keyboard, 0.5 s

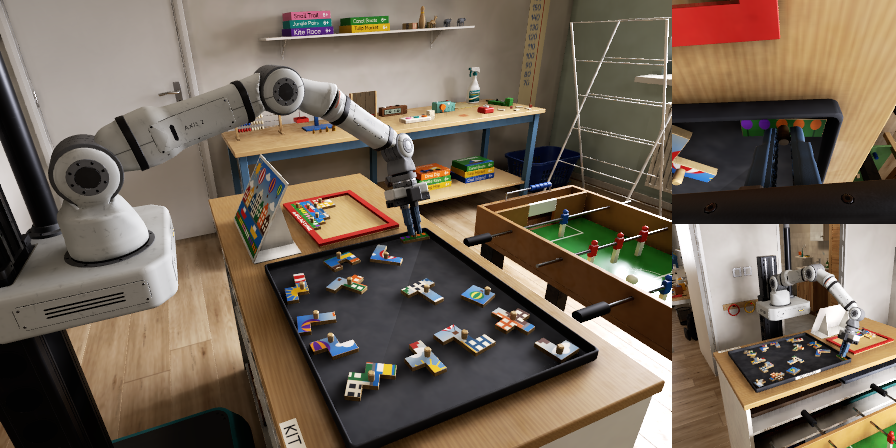R 186 503 1011, 17 91 -37, 91 0 43, 11. Base. Camera 536, -2 42 91, 100 5 0

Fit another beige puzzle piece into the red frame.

> a1 r17 x11
